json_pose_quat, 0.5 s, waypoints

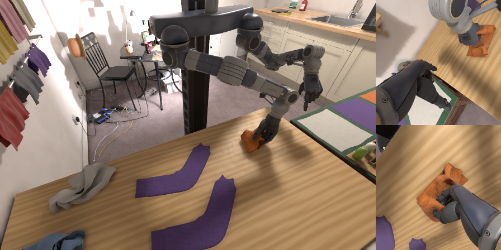R 445 28 824, 13 -86 -50, -7 50 -86, 11, tips 16 36 123, 21 61 124, 4 62 124, -12 59 122, -28 60 110. L 424 320 924, 0 0 -100, -85 52 0, 70, tips 15 12 123, 15 -103 125, 6 -43 74, -10 -40 66, -22 -39 60. Base. Camera 836 -507 1449, -67 31 -67, 44 90 -3
{"right": {"position": [0.445, 0.028, 0.824], "rotation": [0.038, -0.064, 0.864, -0.498], "gripper": 0.011, "thumb": [0.016, 0.036, 0.123], "index": [0.021, 0.061, 0.124], "middle": [0.004, 0.062, 0.124], "ring": [-0.012, 0.059, 0.122], "little": [-0.028, 0.060, 0.110]}, "left": {"position": [0.424, 0.320, 0.924], "rotation": [0.001, -0.489, 0.872, -0.001], "gripper": 0.070, "thumb": [0.015, 0.012, 0.123], "index": [0.015, -0.103, 0.125], "middle": [0.006, -0.043, 0.074], "ring": [-0.010, -0.040, 0.066], "little": [-0.022, -0.039, 0.060]}, "base": [0.000, 0.000, 0.000]}

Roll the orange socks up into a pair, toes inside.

{"right": {"position": [0.438, 0.030, 0.823], "rotation": [0.043, -0.074, 0.863, -0.498], "gripper": 0.000, "thumb": [0.016, 0.043, 0.121], "index": [0.021, 0.056, 0.123], "middle": [0.004, 0.061, 0.124], "ring": [-0.012, 0.058, 0.122]}, "left": {"index": [0.015, -0.106, 0.124], "little": [-0.021, -0.039, 0.060]}}
